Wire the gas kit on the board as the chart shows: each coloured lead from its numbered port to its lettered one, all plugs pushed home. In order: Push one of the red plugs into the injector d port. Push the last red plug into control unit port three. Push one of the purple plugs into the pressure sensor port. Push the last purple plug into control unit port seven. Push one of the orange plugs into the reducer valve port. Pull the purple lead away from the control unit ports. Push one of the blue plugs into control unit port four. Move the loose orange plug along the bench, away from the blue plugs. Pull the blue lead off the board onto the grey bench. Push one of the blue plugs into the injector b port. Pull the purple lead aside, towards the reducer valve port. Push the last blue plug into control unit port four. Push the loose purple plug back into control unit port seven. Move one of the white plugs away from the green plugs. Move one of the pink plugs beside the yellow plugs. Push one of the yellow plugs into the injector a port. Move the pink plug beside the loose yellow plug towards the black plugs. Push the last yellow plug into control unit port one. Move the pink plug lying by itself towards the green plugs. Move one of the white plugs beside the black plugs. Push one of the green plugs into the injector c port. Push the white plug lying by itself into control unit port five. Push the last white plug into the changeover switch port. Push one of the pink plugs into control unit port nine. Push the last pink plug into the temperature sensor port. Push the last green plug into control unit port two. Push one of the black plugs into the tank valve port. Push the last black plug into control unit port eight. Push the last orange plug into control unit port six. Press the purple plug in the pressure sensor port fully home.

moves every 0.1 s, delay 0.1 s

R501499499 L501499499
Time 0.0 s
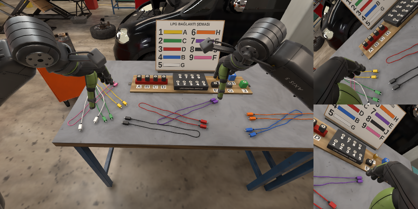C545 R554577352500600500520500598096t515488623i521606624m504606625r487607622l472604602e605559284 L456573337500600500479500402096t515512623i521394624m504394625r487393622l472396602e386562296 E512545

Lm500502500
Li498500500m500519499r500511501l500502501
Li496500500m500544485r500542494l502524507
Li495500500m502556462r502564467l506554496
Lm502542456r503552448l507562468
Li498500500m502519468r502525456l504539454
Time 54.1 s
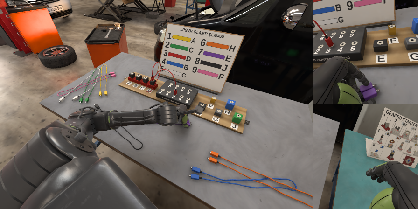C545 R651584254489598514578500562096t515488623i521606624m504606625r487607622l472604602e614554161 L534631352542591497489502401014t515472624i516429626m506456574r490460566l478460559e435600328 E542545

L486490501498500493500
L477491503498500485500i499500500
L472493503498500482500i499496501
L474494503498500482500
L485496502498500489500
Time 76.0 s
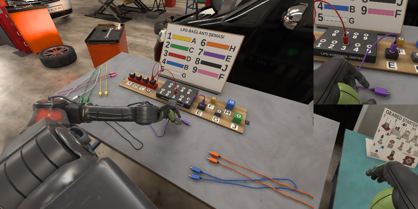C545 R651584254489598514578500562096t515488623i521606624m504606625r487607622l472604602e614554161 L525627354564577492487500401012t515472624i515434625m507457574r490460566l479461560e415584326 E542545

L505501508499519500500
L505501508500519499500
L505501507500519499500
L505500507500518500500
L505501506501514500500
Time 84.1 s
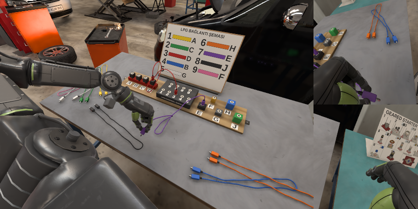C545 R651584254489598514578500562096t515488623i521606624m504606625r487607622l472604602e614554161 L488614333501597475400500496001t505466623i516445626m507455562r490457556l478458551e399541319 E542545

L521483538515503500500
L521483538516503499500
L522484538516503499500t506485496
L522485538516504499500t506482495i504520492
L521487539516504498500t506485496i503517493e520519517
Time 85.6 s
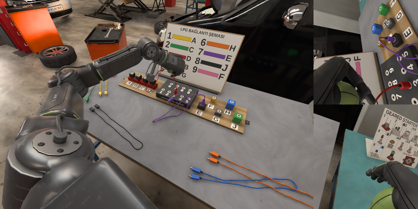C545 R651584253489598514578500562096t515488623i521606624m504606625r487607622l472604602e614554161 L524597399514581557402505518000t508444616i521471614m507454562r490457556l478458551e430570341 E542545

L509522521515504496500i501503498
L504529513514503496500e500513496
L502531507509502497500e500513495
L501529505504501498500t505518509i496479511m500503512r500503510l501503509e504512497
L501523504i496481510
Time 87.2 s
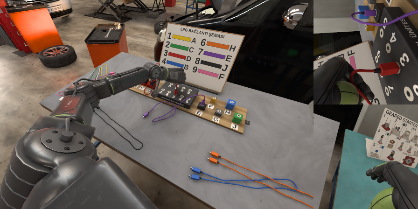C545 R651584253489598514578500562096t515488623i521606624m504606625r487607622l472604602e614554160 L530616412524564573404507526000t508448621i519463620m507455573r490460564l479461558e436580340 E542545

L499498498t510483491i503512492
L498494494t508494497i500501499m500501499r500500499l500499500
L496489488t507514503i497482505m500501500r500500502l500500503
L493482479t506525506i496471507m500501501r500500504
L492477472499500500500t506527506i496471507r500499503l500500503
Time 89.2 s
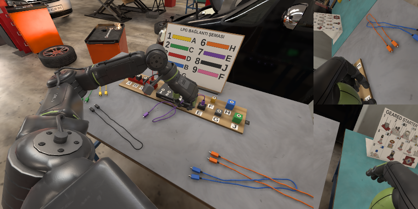C545 R651584254489598514578500562096t515488623i521606624m504606625r487607622l472604602e614554161 L526598345509598519410500544011t515472625i515435625m506457575r490460566l479461560e429569341 E542545

L499499498498500501500
hold
hold
B500501500
L499499499 B501508500
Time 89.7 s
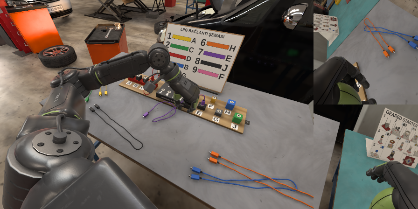C545 R651584254489598514578500562096t515488623i521606624m504606625r487607622l472604602e614554161 L526598343507599515411500545011t515472625i515435625m506457575r490460566l479461560e430570341 E542545

B502521500
B503535501
B503546501
B504553501
B505555501
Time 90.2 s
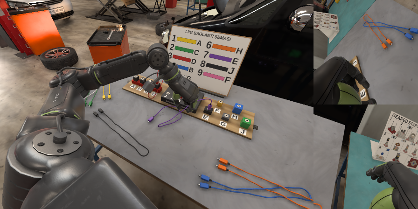C545 R650584255489598514578500562096t515488623i521606624m504606625r487607622l472604602e613554162 L525598344507599515411499545011t515472625i515435625m506457575r490460566l479461560e428570342 E542545

B505554501
B504549500
B503541500
B502530501
B501516501
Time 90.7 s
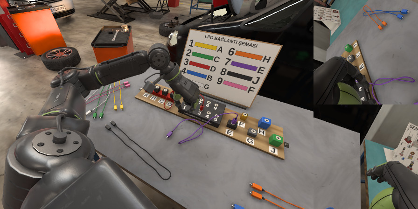C545 R652584253490599513578500562096t515488623i521606624m504606625r487607622l472604602e614554160 L526598342508599515411500545011t515472625i515435625m506457575r490460566l479461560e431570340 E542545

hold
hold
hold
hold
hold
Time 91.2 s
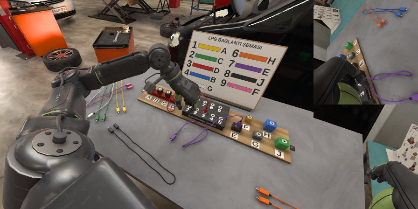C545 R651585253489598514578500562096t515488623i521606624m504606625r487607622l472604602e613554161 L526597343507599515411500546011t515472625i515435625m506457575r490460566l479461560e430570342 E542545

hold
hold
hold
hold
L500501500497501502500
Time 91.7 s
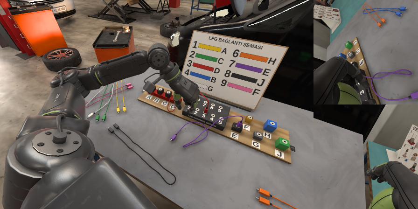C545 R651584254489598514578500562096t515488623i521606624m504606625r487607622l472604602e614554161 L526598343507599515411500545011t515472625i515435625m506457575r490460566l479461560e430570341 E542545

L500503501493502503500
L500507503490503505500
L500510503487504507500
L501512503486505508500
L501512503486505509500
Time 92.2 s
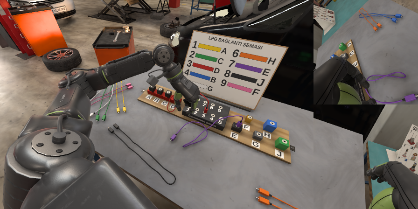C545 R651584254489598514578500562096t515488623i521606624m504606625r487607622l472604602e614554161 L526601343500600500413500549011t515472625i515435625m506457575r490460566l479461560e436572343 E542545

L501512503486505509500
L501513503487505509500
L501513502487505509500
L501513502487505509500
L502513503487505510500
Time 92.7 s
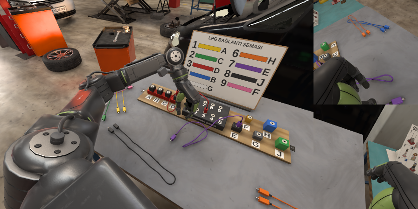C545 R651584253489598514578500562096t515488623i521606624m504606625r487607622l472604602e614554161 L526608344482595475418500558011t515472625i515435625m506457575r490460566l479461560e449577344 E542545

L502514503487504510500
L501515501488504510500
L499518500489505510500
L498523499491504508500
L497526497493503506500
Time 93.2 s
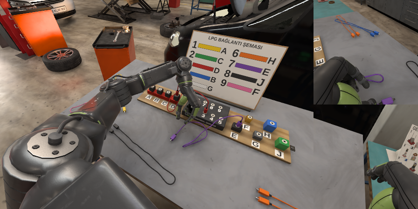C545 R651584253489598514578500562096t515488623i521606624m504606625r487607622l472604602e613554160 L526616344463581456424500565011t515472625i515435625m506457575r490460566l479461560e465580344 E542545

L497522497
L498515498499501501500
L498508499
L498502499501500500500
L499499500
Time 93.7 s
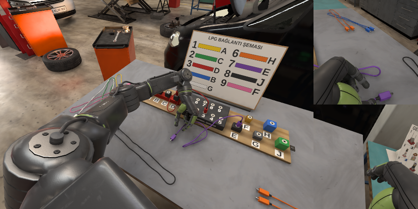C545 R651584253489598514578500562096t515488623i521606624m504606625r487607622l472604602e613554160 L525626343456576451426500567011t515472625i515435625m506457575r490460566l479461560e471584342 E542545

hold
L499499499
L494503496500499500500
L490507493500498500500
L488508491500498499500e482503500
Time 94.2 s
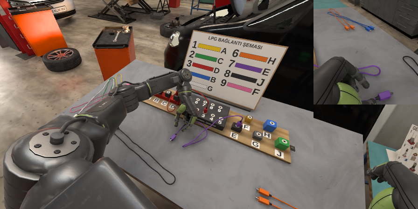C545 R651584253489598514578500562096t515488623i521606624m504606625r487607622l472604602e613554160 L525627343457576452425500566011t515472625i515435625m506457575r490460566l479461560e469585342 E542545

L488508491500498499500
L490508492
L492509492
L494508494
L495507495
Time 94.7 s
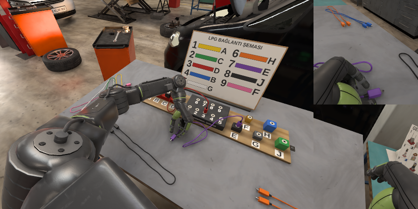C545 R651584253489598514578500562096t515488623i521606624m504606625r487607622l472604602e614554160 L520632338459576451424500564011t515472625i515435625m506457575r490460566l479461560e460587341 E542545

L496504496
L497503498
hold
hold
Lt499495500i500505500
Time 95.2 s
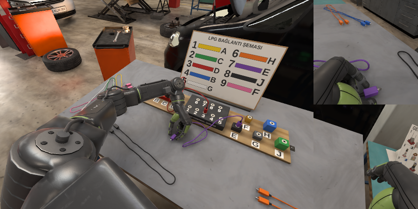C545 R651584253489598514578500562096t515488623i521606624m504606625r487607622l472604602e613554161 L519634337459577451424500565011t516471625i515435625m506457575r490460566l479461560e459588341 E542545

hold
Li500506500
Lt499493499i501507499
L497503499t499494499i501508499
Li501508499
Lt500495498i501507498
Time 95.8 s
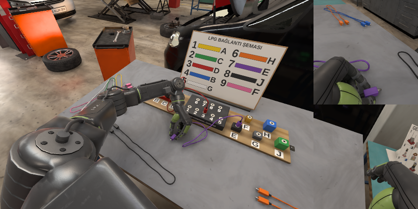C545 R651584253489598514578500562096t515488623i521606624m504606625r487607622l472604602e613554161 L519634337459577451423501564003t516466625i516440626m506457575r490460566l479461560e459588341 E542545

Lt501482494i503519493m500500497r500500497l500500498
Lt502471488i505529486
Lt503468486i506531484m500500497l501500497
Li506531484m500500497r500500497
Lm500500497l501499497
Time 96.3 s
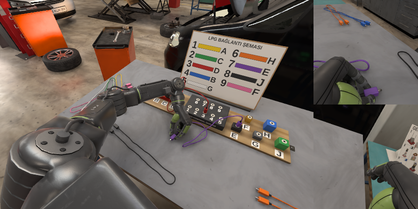C545 R651584253489598514578500562096t515488623i521606624m504606625r487607622l472604602e613554161 L519634337459577451423500564000t516464624i516442626m507457572r491460564l479461557e459588341 E542545

Lm500500497r500500497
Lm500500497r500500497l500500498
Lm500500497l500500498
L497498499m500500497r499500497l500500498
L497492499
L498480500502500499500t502472488i505528487m500500497r500499498l500499498
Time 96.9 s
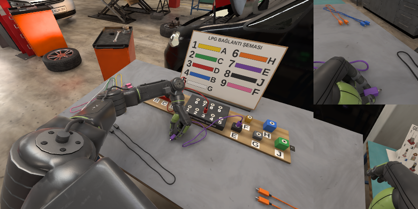C545 R651584253489598514578500562096t515488623i521606624m504606625r487607622l472604602e613554161 L518634336458576451424500565000t516464624i516442626m507456566r490460558l479460553e459588341 E542545

L499467500505500496500t501480493i504521492
L501462501508499493500t501485495i503516494m500499498r500499499
L504461504511499491500t501485495m500499498r499499499l500499499
L508465508513499489500
L513473513513499488500r500498499
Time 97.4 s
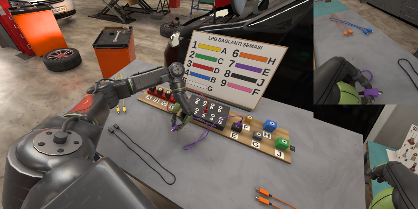C545 R651584253489598514578500562096t515488623i521606624m504606625r487607622l472604602e614554161 L520617338468587462423499564001t514465624i518441626m507455563r490459557l479459551e452582343 E542545

L517478516513499488500
L518481517514499489500e501488504
L517483518514498489500
L517484518514499488500
L517485517514499488500
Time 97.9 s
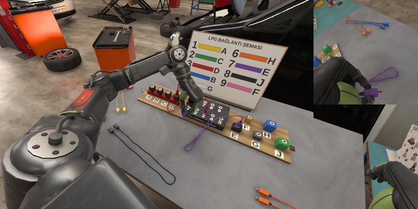C545 R651584253489598514578500562096t515488623i521606624m504606625r487607622l472604602e613554160 L530606348489598486421500562001t514465624i517441626m507455562r490457556l478458551e451576345 E542545

L517487516515499488500
L517488517515499488500
L517489517514499489500
L518491517514499489500
L518492517515499488500
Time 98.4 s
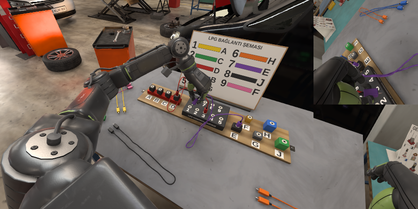C545 R651584253489598514578500562096t515488623i521606624m504606625r487607622l472604602e614554160 L541600359510599513420500560001t514465624i517441626m507455562r490457556l478458551e452574346 E542545

L517493517515499488500t503483494i502518493
L517494517515499489500t502484495i501517494
L517496517515499489500
L517497517515499489500t503484495
L517502517515499489500t503483494i503518493
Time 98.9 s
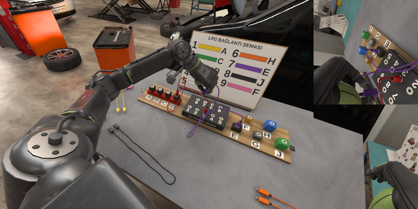C545 R651584253489598514578500562096t515488623i521606624m504606625r487607622l472604602e613554160 L552597370529587540419500559002t513465625i516441626m507455562r490457556l478458551e453576345 E542545

L515509516515499489500
L511518512514499489500t504479492i504521491m500500501
L507525508514499489500t504476491i505524490e489517492
L504530506511499492500t504473489i505526488
L503531505506500495500t504471487i505529486
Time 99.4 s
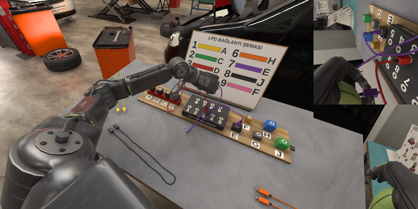C545 R651584253489598514578500562096t515488623i521606624m504606625r487607622l472604602e613554160 L560605378543567561418501557001t513465624i516442626m507455563r490457556l478458551e450583342 E542545

L502526505503500498500t504478492i504522491m500499499
L502519503t504484495i503516494r499499499
L501511501
L499504500
Lm500500501
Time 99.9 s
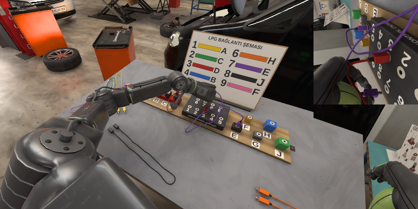C545 R651584253489598514578500562096t515488623i521606624m504606625r487607622l472604602e613554160 L561616380545563563418501557002t513465625i517442626m507454562r490457555l478458551e450588340 E542545

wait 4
L499498500
hold
hold
hold
L498502498498500497500
